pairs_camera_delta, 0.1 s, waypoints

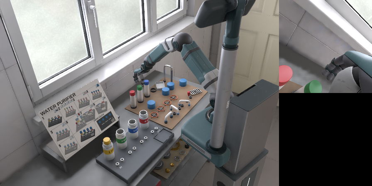R 0 -71 1843, 7 82 57, -58 -43 69, 51, tips 15 13 125, 21 80 125, 4 80 125. Base. Camera 1166, -6 -82 -57

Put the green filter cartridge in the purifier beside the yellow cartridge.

position x=-4 y=-1 z=+3 rotation rx=+0.3 ry=-0.1 rz=+0.2 thumb thumb_x=+0 thumb_y=+0 thumb_z=+0 index index_x=+0 index_y=+1 index_z=+1 middle middle_x=+0 middle_y=+0 middle_z=+0 | base forward=+0 left=+0 turn_left=+0.0
